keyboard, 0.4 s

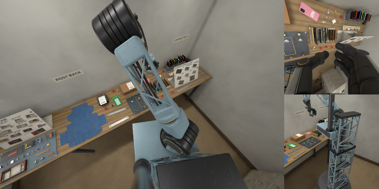R 110 672 747, 44 86 24, 76 -50 41, 17, tips 0 -20 174, 30 20 177, 0 20 177, -30 20 177. Base. Camera 1102, 0 85 53, 100 0 0

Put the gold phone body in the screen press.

> f32 thumb 0 -7 3 index 0 3 2 middle 0 3 2 ring 0 1 2
